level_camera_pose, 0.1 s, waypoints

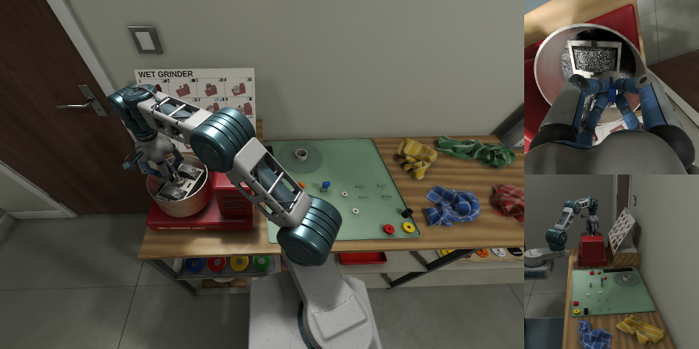R -317 572 462, 0 100 0, -46 0 89, 19, tips 0 -18 157, 20 0 157, 0 20 157, -20 0 157. Base. Camera 774, 0 79 62, 100 0 0
R421643365500600500454500589019t500500500i500500500m500500500r500500500 B500500500

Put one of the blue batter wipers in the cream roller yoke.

R421645365500600500454500589004t500510495i484499492m503486492r512499494
